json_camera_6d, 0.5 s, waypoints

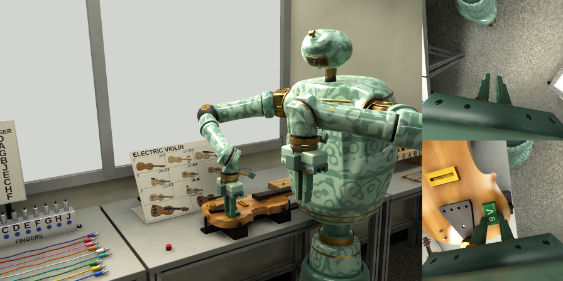R 69 261 1478, 3 97 23, 49 19 -85, 25. L 226 136 994, 4 97 23, 53 18 -83, 13. Base. Camera 684, -3 -97 -23
{"right": {"position": [0.069, 0.261, 1.478], "rotation": [0.872, -0.140, 0.469, 0.488, 0.191, -0.852], "gripper": 0.025}, "left": {"position": [0.226, 0.136, 0.994], "rotation": [0.849, -0.155, 0.505, 0.527, 0.180, -0.830], "gripper": 0.013}, "base": [0.000, 0.000, 0.000]}

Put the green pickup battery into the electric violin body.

{"right": {"position": [0.069, 0.264, 1.478], "rotation": [0.872, -0.153, 0.466, 0.488, 0.186, -0.853], "gripper": 0.000}, "left": {"position": [0.226, 0.136, 0.994], "rotation": [0.854, -0.157, 0.497, 0.520, 0.182, -0.835], "gripper": 0.013}, "base": [0.000, 0.000, 0.001]}
